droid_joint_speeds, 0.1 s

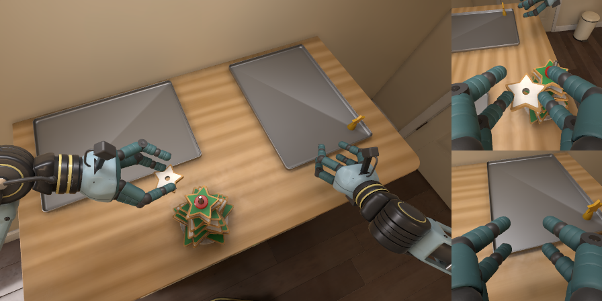R joints 94 48 -87 118 -138 62 -23, 593 -97 133, 84 22 -50, 26 -97 0, 35, tips 19 -26 131, 19 26 131, -19 27 131, -19 -27 131. L joints 75 82 -49 101 -43 76 -138, 461 269 226, 27 -81 -52, -95 -32 -1, 44, tips 19 30 131, 19 -30 131, -19 -24 135, -19 22 134. Torso joints 577. Base. Camera 302 151 668, 45 1 -89, 9 -100 4

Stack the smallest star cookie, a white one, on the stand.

[0.00, 0.00, 0.00, 0.00, 0.00, 0.00, 0.00, 0.68, 0.000, 0.000, 0.000, 0.000, 0.000, 0.000, 0.000, 0.000, 0.000, 0.000, 0.000, 0.000, 0.09, -0.10, 0.03, 0.05, 0.11, 0.10, 0.10, 0.60, 0.000, 0.000, 0.000, 0.000, 0.000, 0.000, 0.000, 0.000, 0.000, 0.000, 0.000, 0.000, 0.001, 0.000, 0.000, 0.00]
